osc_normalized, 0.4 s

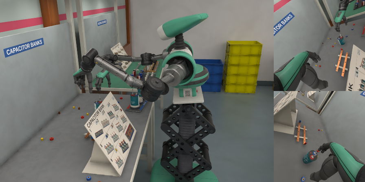R 558 3 198, 0 1 -100, 55 83 1, 81, tips 15 -1 124, 24 95 126, 6 94 126, -10 40 66, -21 40 59. L 519 418 345, 0 -1 -100, -76 65 -1, 73, tips 15 -3 125, 24 -91 126, 6 -91 125, -10 -40 66, -21 -39 59. Base. Camera 39 1565 784, 17 -92 -36, -99 -17 -3

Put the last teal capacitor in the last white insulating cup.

[0.212, 0.249, -0.104, 0.008, -0.001, -0.347, -0.67, 0.000, 0.000, 0.000, 0.000, 0.000, 0.000, 0.000, 0.000, 0.000, 0.000, 0.000, 0.000, 0.000, 0.000, 0.000, 0.000, 0.000, 0.000, 0.000, 0.000, 0.000, -0.52, 0.000, 0.000, 0.000, 0.000, 0.000, 0.000, 0.000, 0.000, 0.000, 0.000, 0.000, 0.000, 0.000, 0.000, 0.000, 0.000, 0.000, 0.000]
